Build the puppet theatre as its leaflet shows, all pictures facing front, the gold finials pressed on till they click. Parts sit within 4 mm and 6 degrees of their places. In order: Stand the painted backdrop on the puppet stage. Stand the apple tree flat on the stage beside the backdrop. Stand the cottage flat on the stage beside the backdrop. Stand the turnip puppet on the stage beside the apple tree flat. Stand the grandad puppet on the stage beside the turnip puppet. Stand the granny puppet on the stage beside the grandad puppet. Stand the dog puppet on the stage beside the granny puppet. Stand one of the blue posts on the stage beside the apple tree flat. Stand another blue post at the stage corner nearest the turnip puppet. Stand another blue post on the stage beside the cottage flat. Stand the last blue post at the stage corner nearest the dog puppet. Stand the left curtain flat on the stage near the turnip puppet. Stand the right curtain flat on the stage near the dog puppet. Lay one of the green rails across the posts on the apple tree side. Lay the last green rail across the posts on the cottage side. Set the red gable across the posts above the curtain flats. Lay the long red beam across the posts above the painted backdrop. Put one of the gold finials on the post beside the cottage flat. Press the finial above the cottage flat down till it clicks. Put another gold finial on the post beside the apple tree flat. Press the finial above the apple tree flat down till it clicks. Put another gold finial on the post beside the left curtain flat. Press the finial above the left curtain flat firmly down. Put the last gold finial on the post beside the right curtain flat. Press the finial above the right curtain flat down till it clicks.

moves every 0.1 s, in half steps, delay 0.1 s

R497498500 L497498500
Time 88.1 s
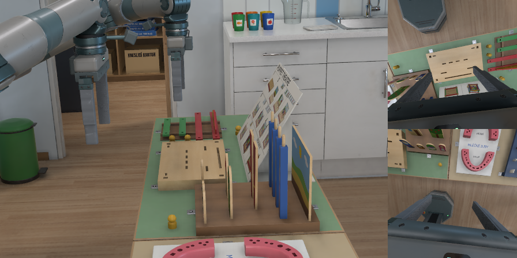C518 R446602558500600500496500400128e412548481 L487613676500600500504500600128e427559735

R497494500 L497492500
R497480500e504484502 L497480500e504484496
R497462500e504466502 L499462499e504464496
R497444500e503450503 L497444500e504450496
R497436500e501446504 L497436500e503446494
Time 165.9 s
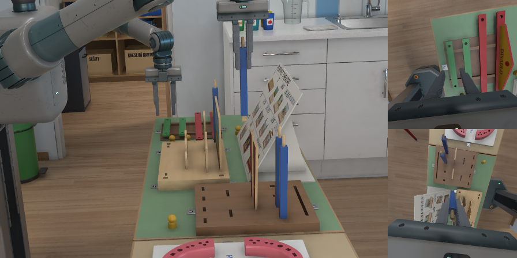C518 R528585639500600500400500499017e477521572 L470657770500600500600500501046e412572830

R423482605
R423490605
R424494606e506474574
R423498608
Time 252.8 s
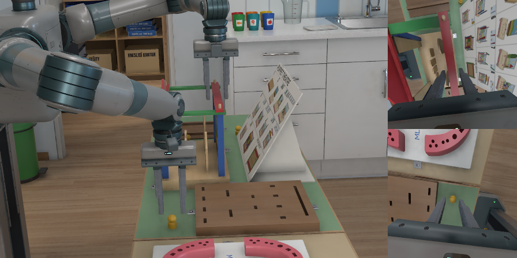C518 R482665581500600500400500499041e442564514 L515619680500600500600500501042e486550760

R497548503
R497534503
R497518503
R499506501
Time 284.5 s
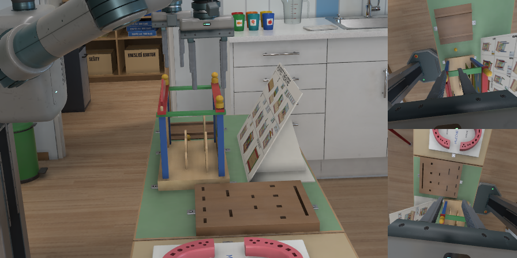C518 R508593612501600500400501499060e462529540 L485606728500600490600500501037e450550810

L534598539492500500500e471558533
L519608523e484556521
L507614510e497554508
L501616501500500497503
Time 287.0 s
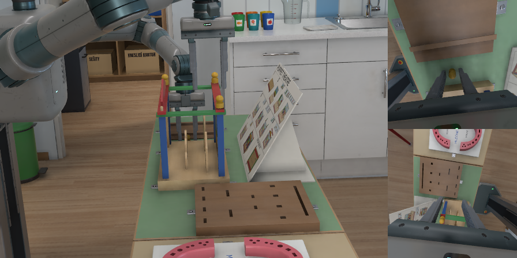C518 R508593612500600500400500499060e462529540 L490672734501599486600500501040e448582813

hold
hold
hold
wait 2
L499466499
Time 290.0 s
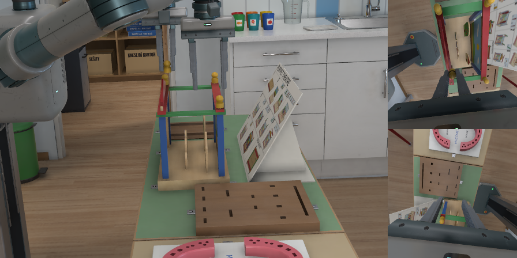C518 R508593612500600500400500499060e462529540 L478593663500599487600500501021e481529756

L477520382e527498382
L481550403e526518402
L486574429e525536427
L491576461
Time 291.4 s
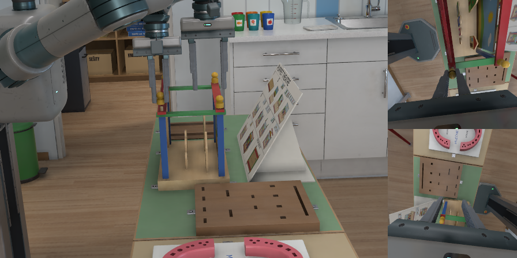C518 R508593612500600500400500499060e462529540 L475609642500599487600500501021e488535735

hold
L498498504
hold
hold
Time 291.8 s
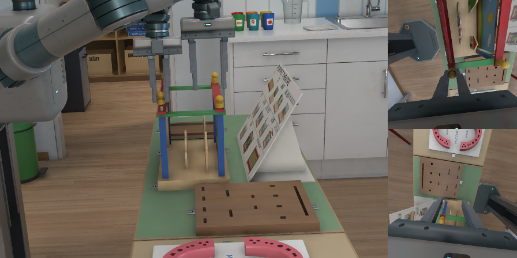C518 R508593612500600500400500499060e462529540 L475609643500599487600500501021e488535735

L497508503
L497516503
L497522503
L499520501
L499514501
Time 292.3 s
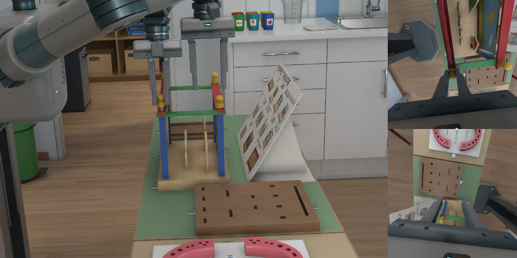C518 R508593612500600500400500499060e462529540 L475612643500599487600500501021e488537735

hold
hold
L497500503500500500513
hold
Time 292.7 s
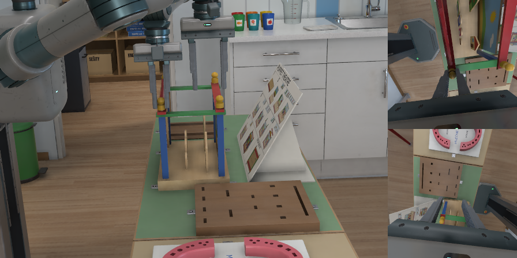C518 R508593612500600500400500499060e462529540 L475614643501599487600500501021e489538735

hold
hold
L497494503
L497474503506500500500
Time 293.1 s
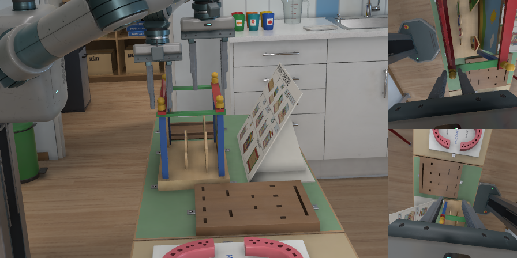C518 R508593612500600500400500499060e462529540 L475614643500599487600500501034e489538735

L498452504513500499500
L498446504518500499500
L497456503521500499500
L497474503517500501500
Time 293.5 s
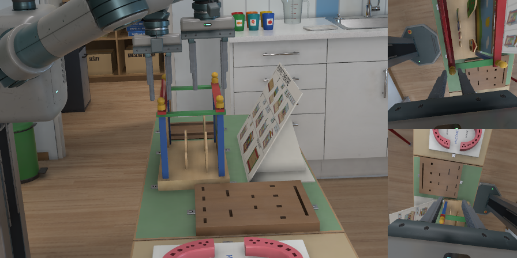C518 R508593612500600500400500499060e462529540 L475607643500600495600500501034e487533731

L497488503
hold
hold
L497498503500500500466
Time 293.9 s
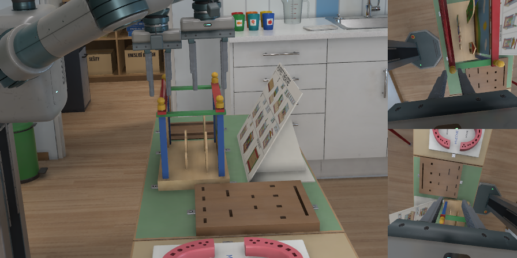C518 R508593612500600500400500499060e462529540 L475605643500600500600500501034e486530727

hold
hold
hold
hold
hold
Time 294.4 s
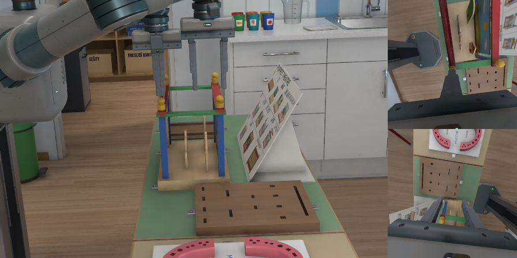C518 R508593612500600500400500499060e462529540 L475604643500600501600500501000e486530727

L499506501
L499512501
L497512503e501504501
L497506503
hold
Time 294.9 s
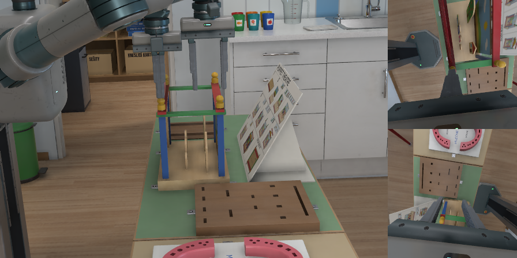C518 R508593612500600500400500499060e462529540 L475606643500600501600500501000e486530727

hold
hold
L499510501
L497518503
L497524503
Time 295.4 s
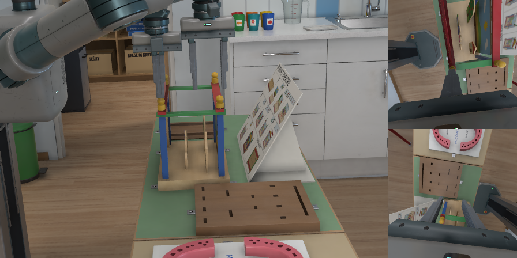C518 R508593612500600500400500499060e462529540 L475606643500600500600500501000e486530726

L498530504500500500500
L498530504
hold
hold
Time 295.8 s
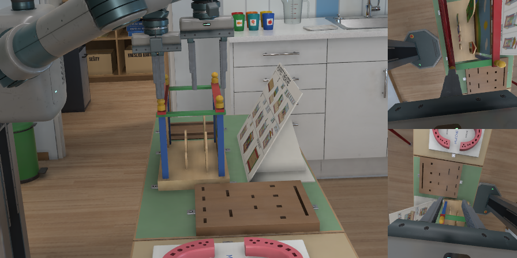C518 R507593612501600500400501499060e462529540 L475606643501600500600499501000e486530727

L498508504
L498484507501500501510
L496456520501500501506
L493432542
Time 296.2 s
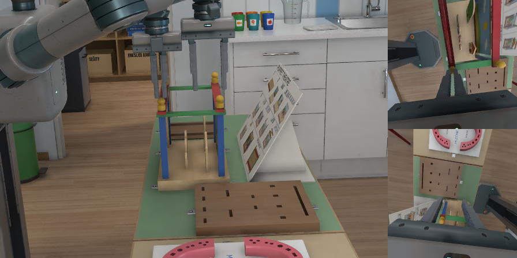C518 R508594612500600500400500499060e462530540 L475605644500600501600500501010e486530727

L489438579e483470581
L486464611499500499514e482484610
L488484628e480500628
L488492634500500500510e476508632
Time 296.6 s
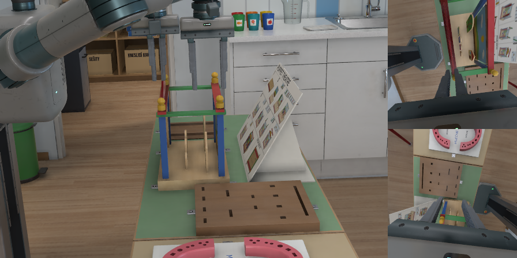C518 R508593612501600500400501499060e462529540 L473596661501600500600499501016e482525745

L488494634e469512630
L487494633501500501507e461516632
L487494633e453522631
L487494633501500501506e444526631
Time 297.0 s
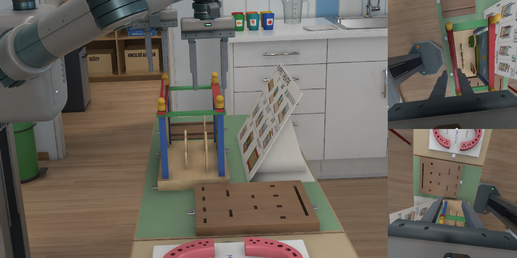C518 R508593612500600500400500499060e462529540 L471595684501600499600499501031e475527769

L488494634e436530628
L488494634501500501507e428532625
L487494633
L487494633503500500507
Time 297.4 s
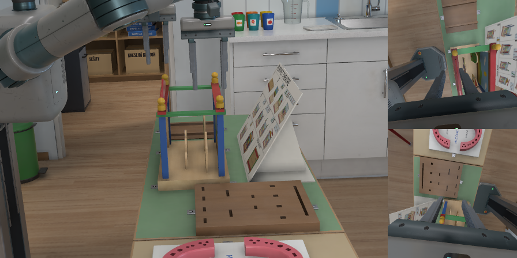C518 R508593612500600500400500499060e462529540 L470594708500600499600500501044e462532793

L487494633
L487496633503500500507
L487496630
L489494623e398544581
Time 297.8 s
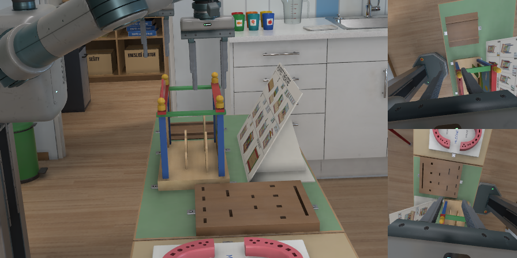C518 R508593612500600500400500499060e462529540 L467594732500600500600500501058e444541812

L491494599e416532559
L493494572
L496498539
L498498515501500499503
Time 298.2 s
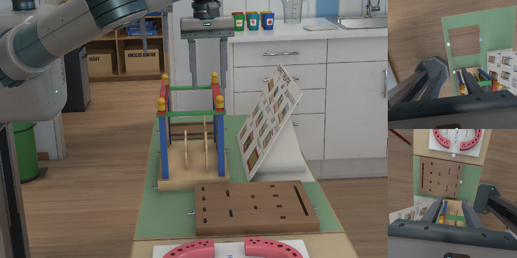C518 R508593612500600500400500499060e462529540 L466593747500600500600500501058e431546821

hold
hold
hold
hold
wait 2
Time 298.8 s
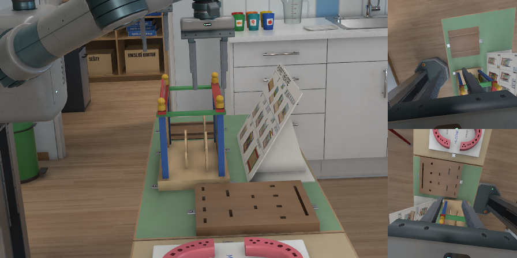C518 R508593612500600500400500499060e462529540 L466593747501600500600499501061e430547821

hold
L499498496
L497498494
hold
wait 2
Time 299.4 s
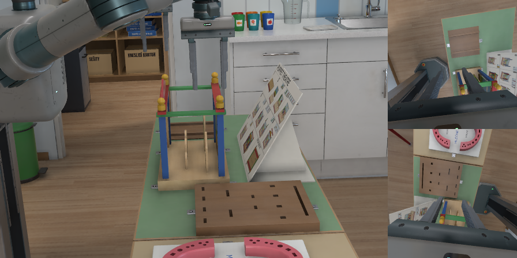C518 R508593612500600500400500499060e462529540 L466593747501600500600499501061e431546821

hold
hold
hold
hold
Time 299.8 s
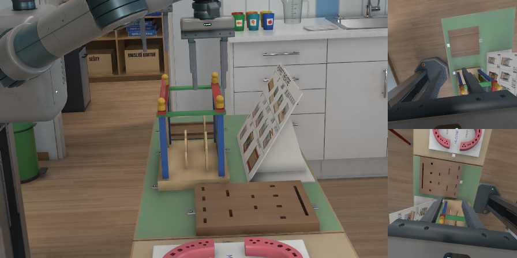C518 R508593612500600500400500499060e462529540 L466593747501600500600499501061e431546821

hold
hold
hold
hold
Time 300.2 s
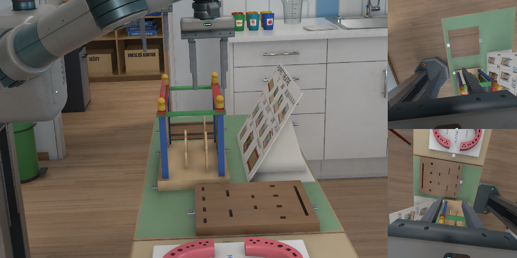C518 R508593612500600500400500499060e462529540 L466593747501600500600499501061e431546821

done
